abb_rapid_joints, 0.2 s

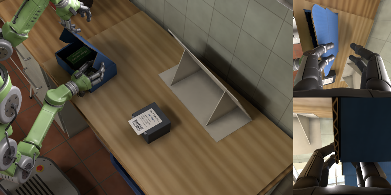R joints -29 -34 30 98 -71 -30 -7, 541 -71 120, 100 5 -3, -6 100 -3, 0, tips 18 -5 146, 18 6 146, -18 7 146, -18 -5 145. L joints -22 0 91 46 56 -154 -98, 554 47 287, 39 0 -92, 92 1 39, 40, tips 19 28 147, 18 -28 147, -18 -28 146, -18 28 147. Torso joints 747. Base. Camera -14 -926 1298, 40 42 -82, 72 -70 0
T_ROB_R: MoveAbsJ [-28.7,-34.2,30.5,97.5,-70.5,-30.3,-6.6], vmax, fine, tool0;
T_ROB_R: g_MoveTo 0.0;
T_ROB_R: Set_thumb [18.3,-5.4,146.0];
T_ROB_R: Set_index [18.4,6.4,145.6];
T_ROB_R: Set_middle [-18.4,6.6,146.0];
T_ROB_R: Set_ring [-18.4,-5.3,145.5];
T_ROB_L: MoveAbsJ [-21.7,-0.2,90.5,46.5,56.0,-153.8,-97.9], vmax, fine, tool0;
T_ROB_L: g_MoveTo 39.7;
T_ROB_L: Set_thumb [18.7,27.7,146.5];
T_ROB_L: Set_index [18.4,-28.0,146.5];
T_ROB_L: Set_middle [-18.4,-28.4,146.1];
T_ROB_L: Set_ring [-18.4,27.7,146.7];
Set_torso [747.4];
Set_base [0.0,0.0,0.0];

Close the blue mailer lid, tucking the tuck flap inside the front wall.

T_ROB_R: MoveAbsJ [-28.4,-34.1,30.3,97.4,-71.1,-29.8,-5.9], vmax, fine, tool0;
T_ROB_R: Set_thumb [18.4,26.5,123.7];
T_ROB_R: Set_index [18.4,-34.8,113.6];
T_ROB_R: Set_middle [-18.4,-36.0,111.5];
T_ROB_R: Set_ring [-18.4,33.6,114.5];
T_ROB_L: MoveAbsJ [-22.7,-7.0,92.9,50.1,56.6,-154.8,-96.1], vmax, fine, tool0;
T_ROB_L: g_MoveTo 39.8;
T_ROB_L: Set_thumb [18.7,28.0,146.9];
T_ROB_L: Set_index [18.4,-28.1,146.5];
T_ROB_L: Set_middle [-18.4,-28.5,146.1];
T_ROB_L: Set_ring [-18.4,28.1,146.6];
